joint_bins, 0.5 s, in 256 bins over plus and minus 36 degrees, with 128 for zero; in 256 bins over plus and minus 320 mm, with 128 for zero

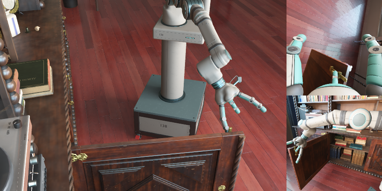R joints -27 77 1 27 40 52 -12, 770 491 802, 16 65 -74, 90 21 38, 184, tips 0 -106 179, 91 53 179, -89 56 179. Camera 1996 415 1763, -77 -25 -59, -29 96 -2

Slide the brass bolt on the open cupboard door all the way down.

128 123 140 140 138 114 112 255 128 128 128 128 128 128 128 128 128
